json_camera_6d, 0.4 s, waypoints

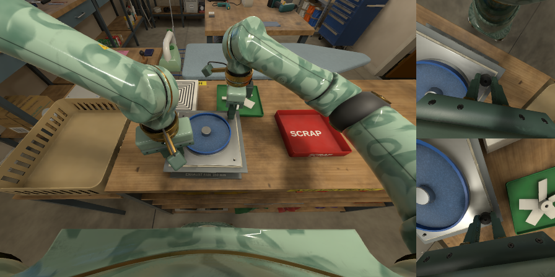R 79 -89 471, 1 55 83, 13 -83 55, 23. L -90 47 381, 0 55 84, -97 21 -14, 24. Base. Camera 448, 0 -55 -84
{"right": {"position": [0.079, -0.089, 0.471], "rotation": [-0.992, -0.102, 0.078, 0.128, -0.828, 0.546], "gripper": 0.023}, "left": {"position": [-0.090, 0.047, 0.381], "rotation": [0.251, 0.811, -0.529, -0.968, 0.211, -0.135], "gripper": 0.024}, "base": [0.000, 0.000, 0.000]}

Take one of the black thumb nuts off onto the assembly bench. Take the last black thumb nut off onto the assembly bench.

{"right": {"position": [0.080, -0.102, 0.446], "rotation": [-0.992, -0.101, 0.069, 0.122, -0.826, 0.550], "gripper": 0.000}, "left": {"position": [-0.093, 0.029, 0.358], "rotation": [0.258, 0.808, -0.529, -0.966, 0.218, -0.138], "gripper": 0.000}, "base": [0.000, 0.000, 0.000]}
